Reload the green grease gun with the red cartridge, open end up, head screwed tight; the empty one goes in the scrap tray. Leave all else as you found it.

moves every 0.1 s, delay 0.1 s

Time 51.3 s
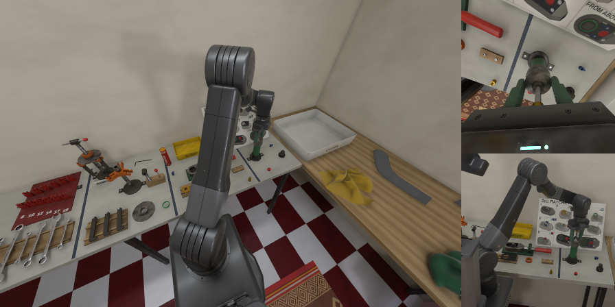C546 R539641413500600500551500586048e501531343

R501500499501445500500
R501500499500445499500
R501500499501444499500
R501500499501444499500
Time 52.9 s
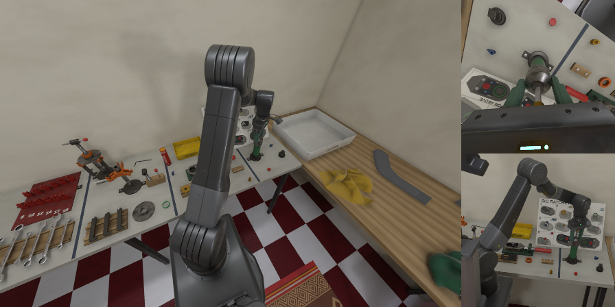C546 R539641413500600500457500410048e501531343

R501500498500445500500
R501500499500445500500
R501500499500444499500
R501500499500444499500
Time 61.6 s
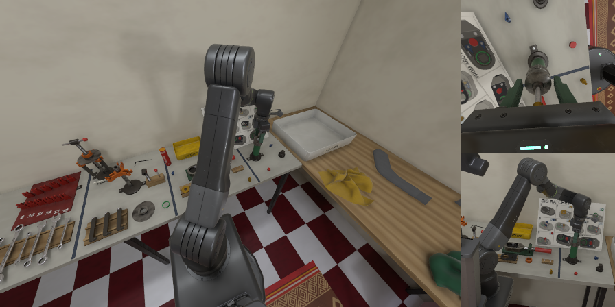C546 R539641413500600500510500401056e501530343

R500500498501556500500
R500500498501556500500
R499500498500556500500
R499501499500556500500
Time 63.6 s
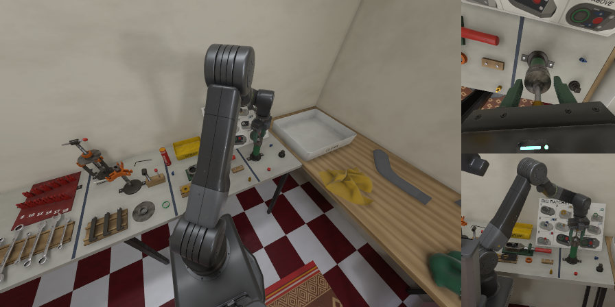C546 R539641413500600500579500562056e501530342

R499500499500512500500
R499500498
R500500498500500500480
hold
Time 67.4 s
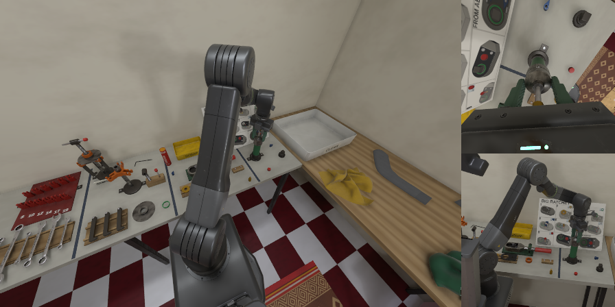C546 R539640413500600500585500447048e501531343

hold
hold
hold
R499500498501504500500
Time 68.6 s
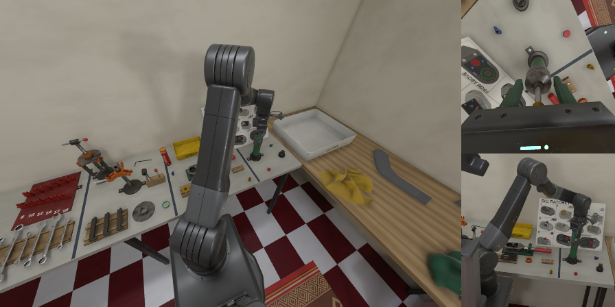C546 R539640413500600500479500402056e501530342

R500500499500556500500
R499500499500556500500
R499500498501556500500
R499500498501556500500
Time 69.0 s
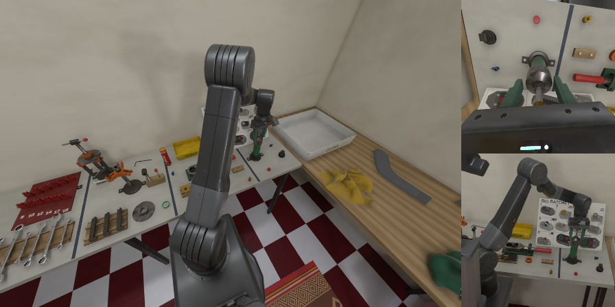C546 R539640413500600500414500449056e501531343

R500500498500556500500
R500501499500556500500
R500501499500556500500
R499500498500556500500
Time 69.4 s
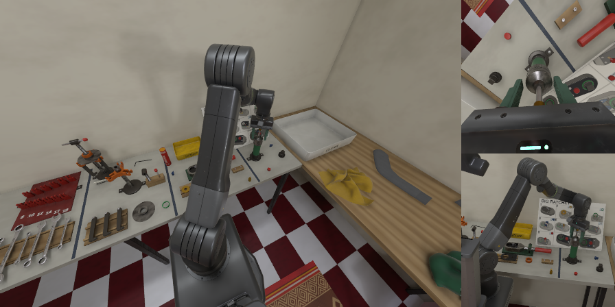C546 R539640413500600500404500529056e501530342

R499500498500556500500
R499500499501556500500
R500500499501556500500
R500500498500556500500
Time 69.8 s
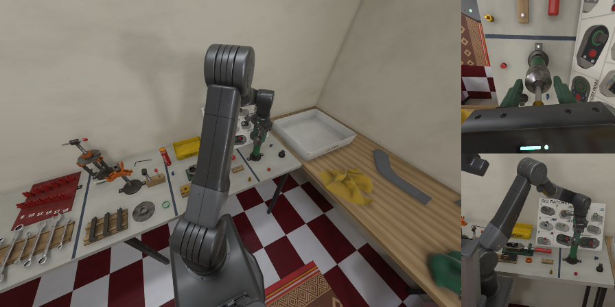C546 R539640413500600500448500585056e501530342

R500500498500556500500
R499500499500556500500
R499500499501556500500
R499501498501552500500
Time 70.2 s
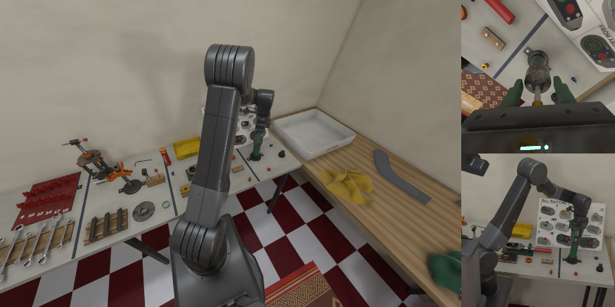C546 R539640413500600500528500596056e501530343

R500501498500533500500
R500500499500513500500
hold
R499500498500499500480
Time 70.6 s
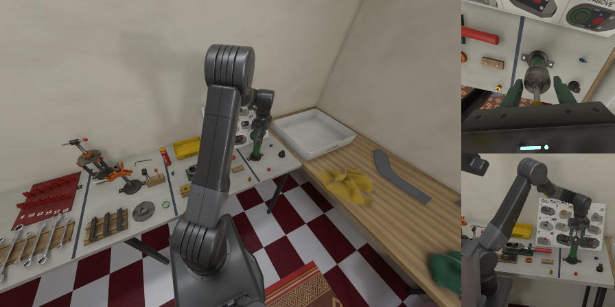C546 R539640413500600500572500570056e501531343

R499500498500499500500
hold
hold
hold
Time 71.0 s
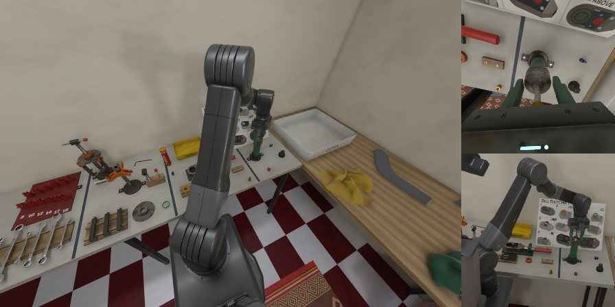C546 R539640413500600500571500570053e501530343

hold
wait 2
R500500499501477500500
R500500499501454500500
R500500499500445500500
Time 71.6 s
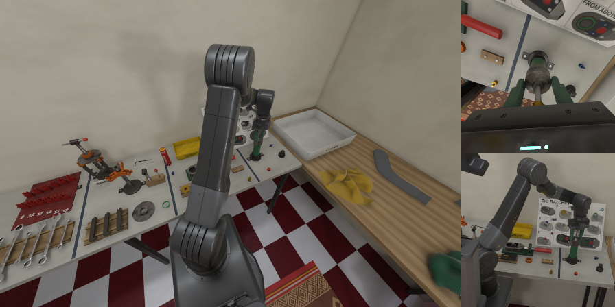C546 R539640413500600500553500585048e501530343

R500500499500444499500
R500500499500443500500
R500500499500444500500
R500500499500444500500
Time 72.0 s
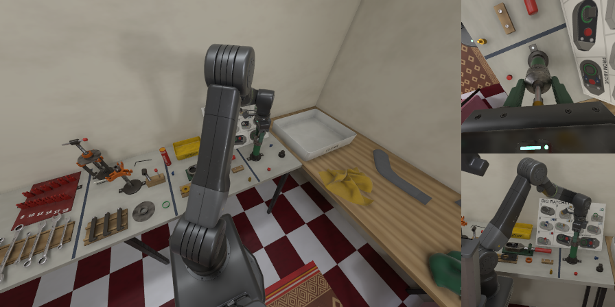C546 R539640413500600500484500599048e501530343

R500500498500444500500
R500500498500444500500
R500500498501444500500
R500500498501444500500
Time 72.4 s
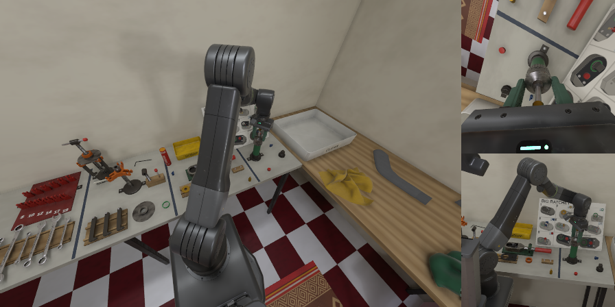C546 R539640413500600500416500555048e501531343

R500500498500444500500
R500500498500444500500
R501500498500443500500
R501500498500443500500
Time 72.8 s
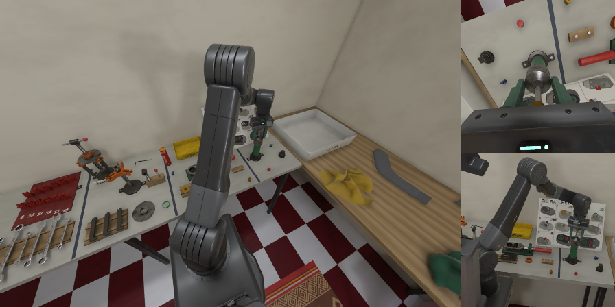C546 R539640413500600500406500465048e501530342

R501500498500444500500
R501500498500444500500
R501500498500444499500
R501500498500444499500
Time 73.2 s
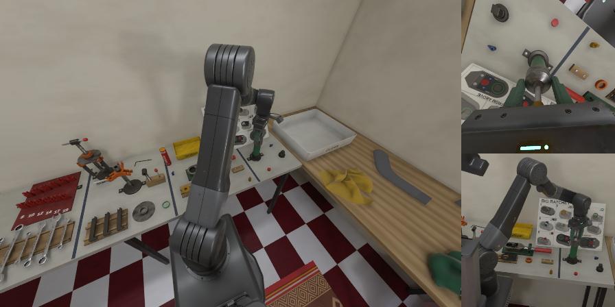C546 R539640413500600500463500407048e501530342

R501500498500444499500
R501500499500444499500
R501500499500444499500
R501500499500444499500
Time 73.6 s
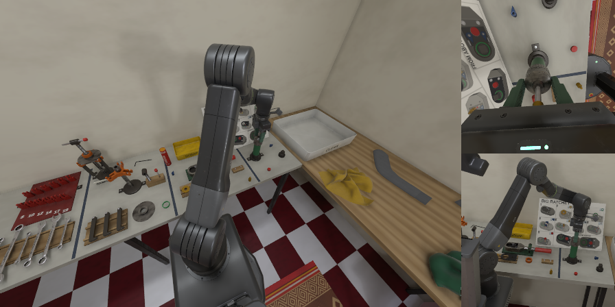C546 R539640413500600500543500410048e501530342

R501500499500448500510
R501500499500467500508
R501500499501487499500
hold
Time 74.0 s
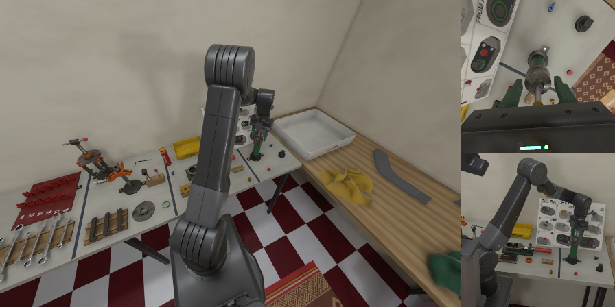C546 R539640413500600500587500450058e501530343

R499500498500504500500
R499500498500524500500
R500500499500544500500
R500500499500554500500
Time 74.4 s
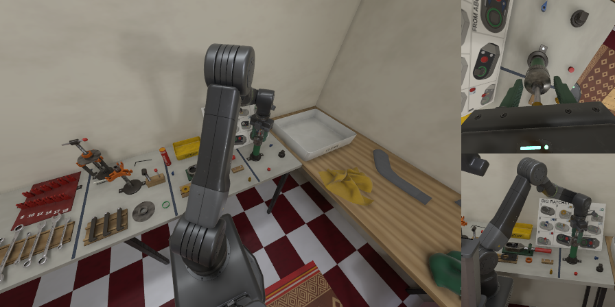C546 R539640413500600500574500432056e501530342

R500500498500556500500
R499500498500556500500
R499500498500556500500
R499500499500556500500
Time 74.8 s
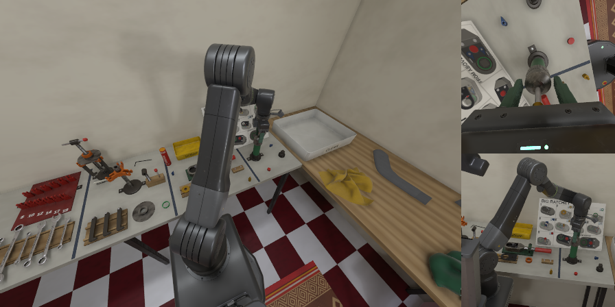C546 R539640413500600500500500400056e501530342

R500500499500556500500
R500500499500556500500
R500501498500556500500
R499500498500556500500
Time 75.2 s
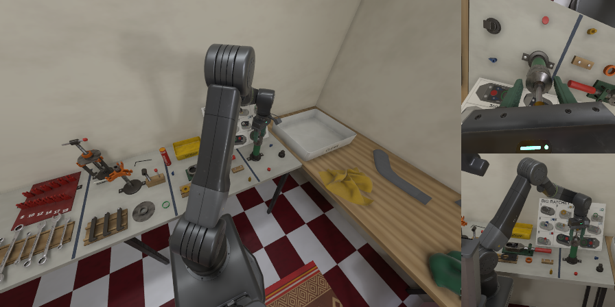C546 R539640413500600500426500432056e501530342

R499500498500556500500
R499500499500556500500
R500500499500556500500
R500500499500556500500
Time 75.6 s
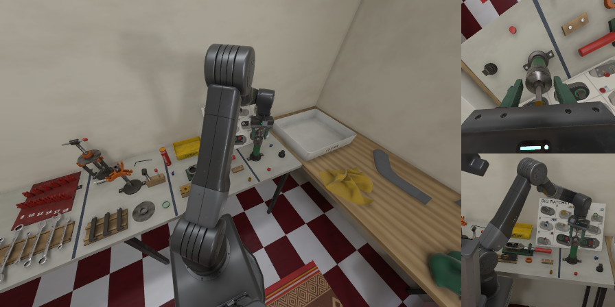C546 R539640413500600500400500509056e501530342

R500500498500556500500
R499500498500556500500
R499500498500556499500
R499500499500556499500
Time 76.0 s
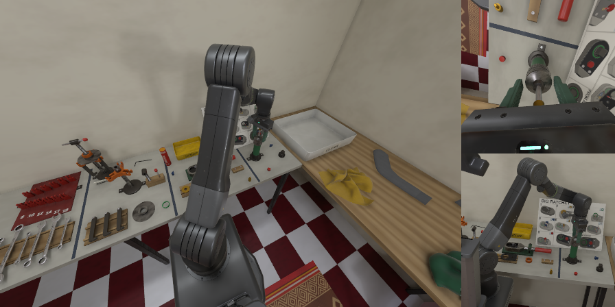C546 R539640413500600500439500580056e501530342

R500501499501556500500
R500501498501556500500
R500500498501556500500
R499500499500556500500
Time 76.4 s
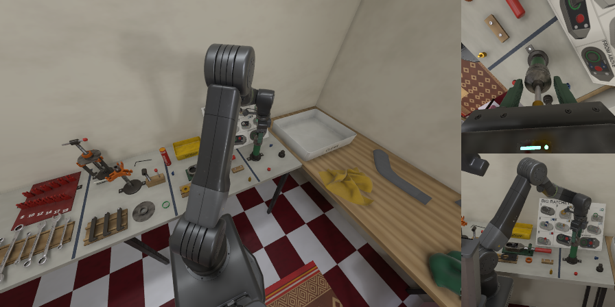C546 R539640413500600500518500598056e501530342

R499501499500552500500
R499502498500533500500
R500501498501513500500
hold
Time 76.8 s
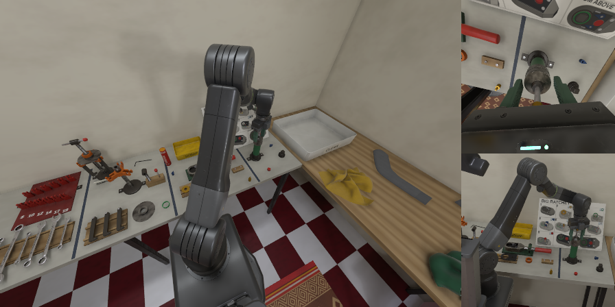C546 R539640413500600500571500571056e501530343

R500501498500500500480
R499501498500499500500
hold
hold
hold
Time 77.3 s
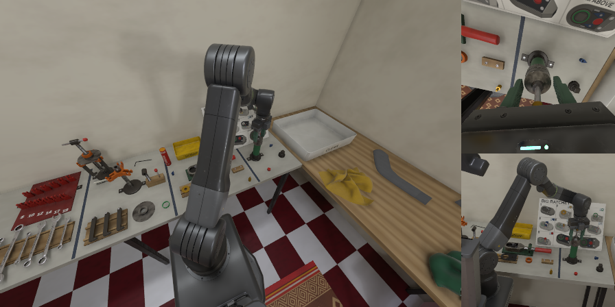C546 R539640413500600500571500570048e501530342

hold
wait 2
R500501499500477500500
R500501499500454500500
R500501499500444500500
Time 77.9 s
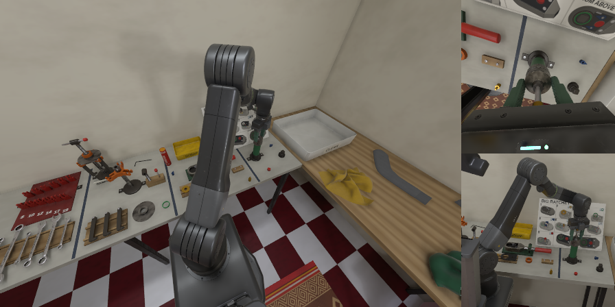C546 R539640413500600500562500579048e501530343

R500501499500443500500
R500501499500443500500
R500501499500443500500
R500501498500444500500
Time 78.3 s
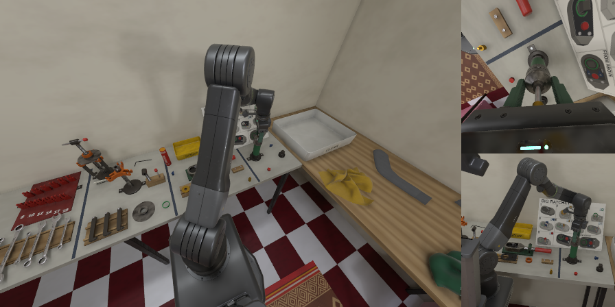C546 R539640413500600500494500600048e501530343

R500501498500444500500
R500501498500443500500
R500501498500443500500
R500501498500443500500
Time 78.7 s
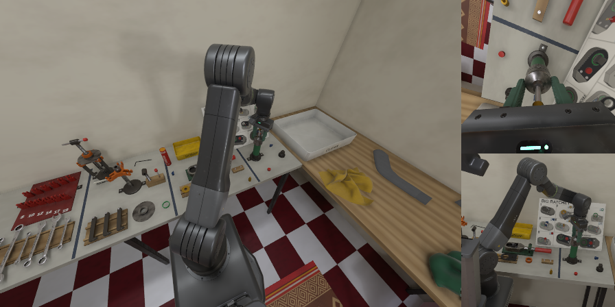C546 R539640413500600500417500555048e501530342

R500501498500443500500
R500501498500443500500
R501501498500443500500
R501501498500443500500
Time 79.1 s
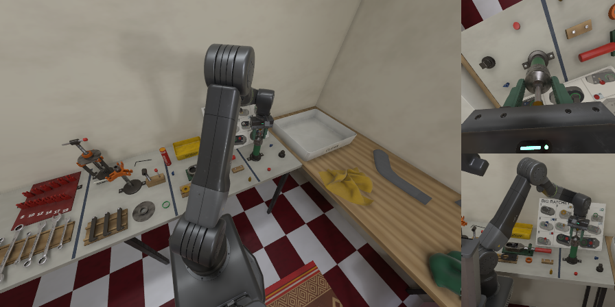C546 R539640413500600500401500485048e501530343

R501501498500444500500
R501501498500444500500
R501501498500443500500
R501501498500443500500
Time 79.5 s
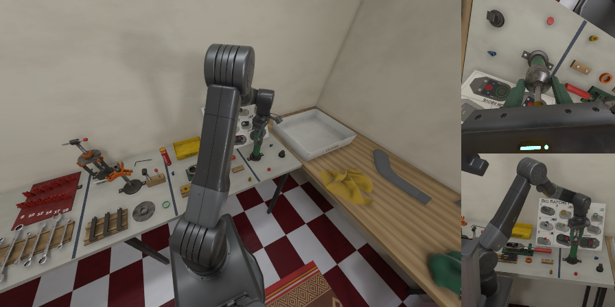C546 R539640413500600500453500412048e501530343

R502501498500443500500
R502501498500443500500
R502501499500443499500
R501500499500444500500
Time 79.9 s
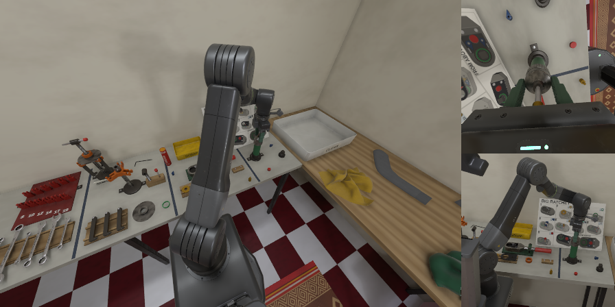C546 R539640413500600500524500403048e501530342

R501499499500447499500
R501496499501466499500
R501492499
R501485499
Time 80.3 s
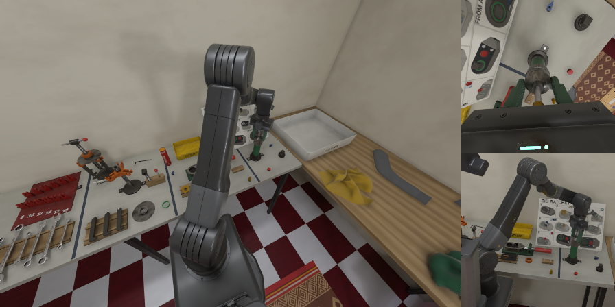C546 R539640413500600500586500449048e501530342

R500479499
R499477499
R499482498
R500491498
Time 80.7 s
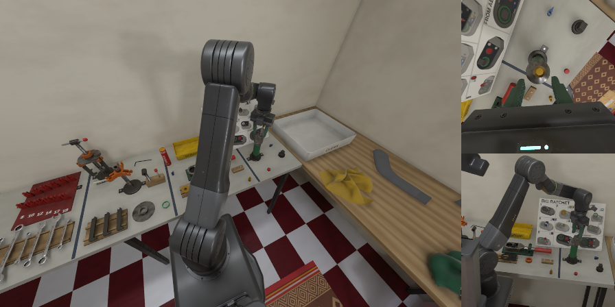C546 R539633413500600500587500450048e499528339

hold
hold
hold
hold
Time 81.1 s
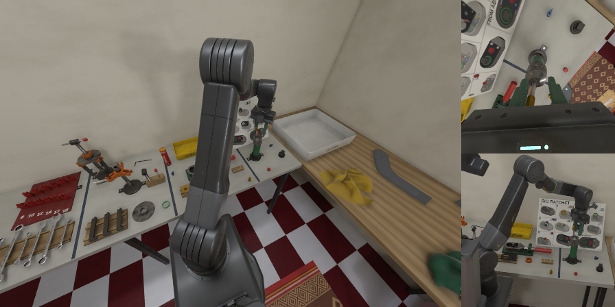C546 R539629413500600500587500450036e499527338

hold
R499500498500500500530
hold
hold
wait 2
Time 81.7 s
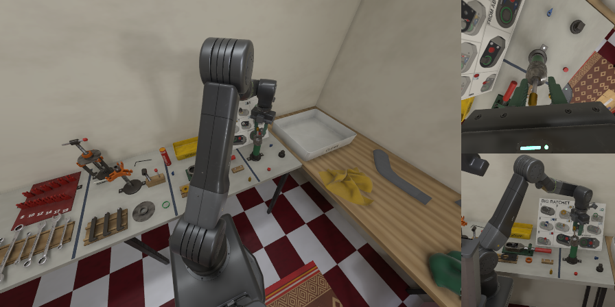C546 R539629413500600500587500450036e499527338

hold
R499503498501500498500
R496510497504500493500
R493515496507500489500
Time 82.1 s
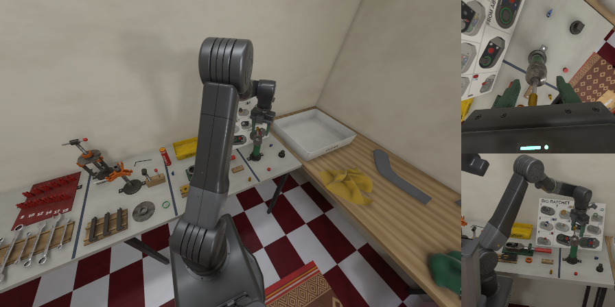C546 R539630412503600501587498450066e499527338

R494516496506500491500
R497515498503500495500
R501514499
R501511499
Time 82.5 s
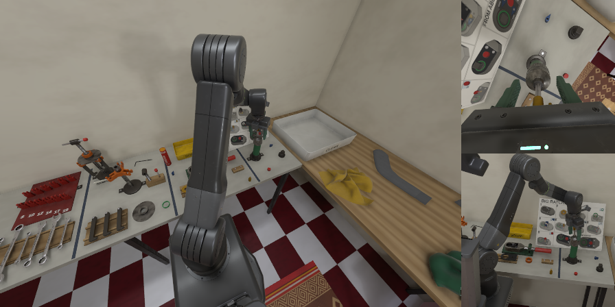C546 R537636412513599508586492450066e496525337

R501506499
hold
hold
R499500498501500500470
hold
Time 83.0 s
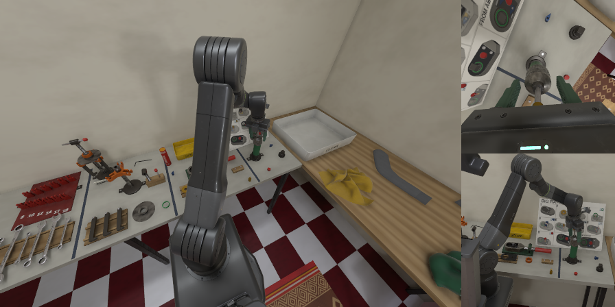C546 R538639412514599508586492450066e496526338

hold
R500500499
hold
hold
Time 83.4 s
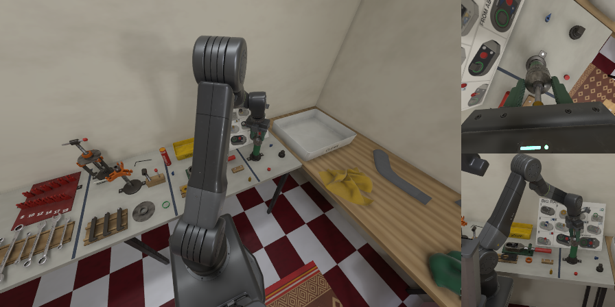C546 R538639412514599509586493450048e496526338

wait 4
R499500498
hold
hold
R500498498499500501500
R500496498498500502500
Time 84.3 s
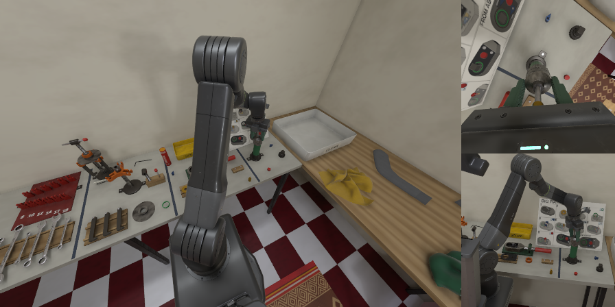C546 R537639412514599509586493450048e496526338

R501493499497500505500
R502490500496501507500
R503486500496501507500
R502483499497501506500
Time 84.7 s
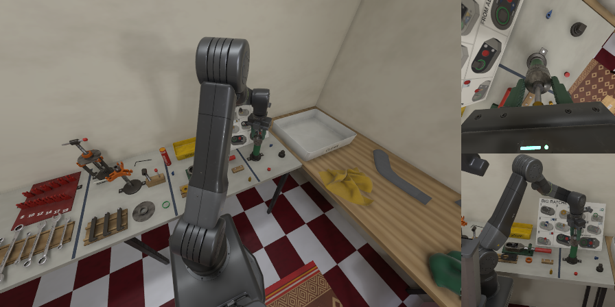C546 R538637412507600504586496450048e498527339

R501482499498500504500
R500485499499500502500
R499491499
hold
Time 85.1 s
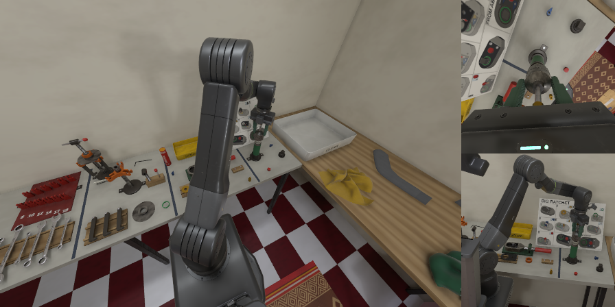C546 R539630412501600500586500449048e499527338

hold
hold
R510499494500502500500
R522498490500505500500
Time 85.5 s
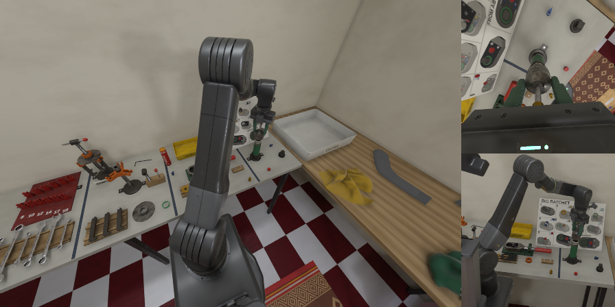C546 R539629412500600500586500449048e499527338

R534498485500508500500
R541499482500509500500
R544505481500509500500
R542513482500509500500
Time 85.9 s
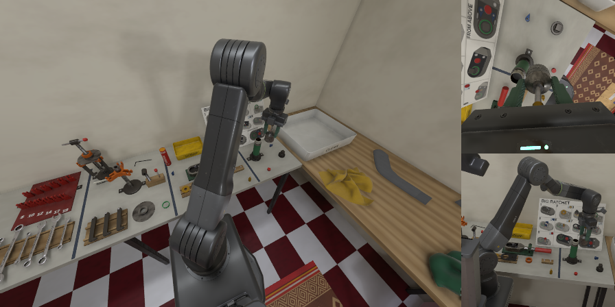C546 R552629407500600500581500441048e505527336

R533527485500508500500
R523538489500505499500
R511546494500502499500
R503549497500501500500
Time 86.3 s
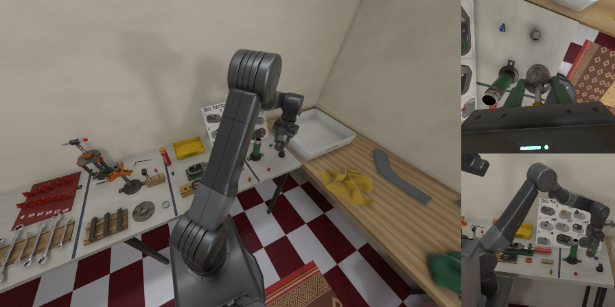C546 R567642401500600500573500432048e514532339

R500550498
R500547499
R499538498
R499528498
